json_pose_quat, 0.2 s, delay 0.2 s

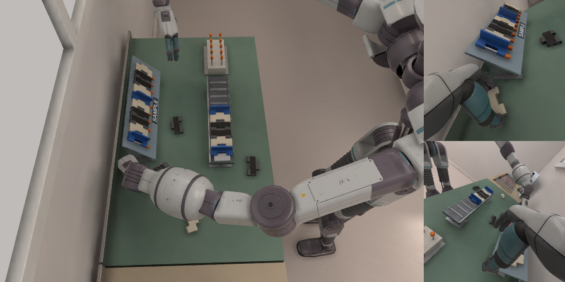R 764 -455 205, -1 0 -100, -13 99 0, 94, tips 21 0 153, 30 115 155, 6 115 155. L 904 47 20, -1 -1 -100, -60 80 0, 76, tips 21 -11 153, 30 -106 155, 6 -108 154. Base. Camera 649 669 1282, -3 -53 -85, -100 3 1
{"right": {"position": [0.764, -0.455, 0.205], "rotation": [0.004, 0.065, -0.998, 0.001], "gripper": 0.094, "thumb": [0.021, 0.000, 0.153], "index": [0.030, 0.115, 0.155], "middle": [0.006, 0.115, 0.155]}, "left": {"position": [0.904, 0.047, 0.020], "rotation": [0.005, 0.315, -0.949, 0.004], "gripper": 0.076, "thumb": [0.021, -0.011, 0.153], "index": [0.030, -0.106, 0.155], "middle": [0.006, -0.108, 0.154]}, "base": [0.000, 0.000, 0.000]}

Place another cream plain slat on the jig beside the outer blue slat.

{"right": {"index": [0.030, 0.114, 0.155], "middle": [0.006, 0.116, 0.155]}, "left": {"position": [0.903, 0.050, 0.021], "gripper": 0.061, "thumb": [0.023, -0.040, 0.150], "index": [0.030, -0.086, 0.154], "middle": [0.006, -0.096, 0.153]}}
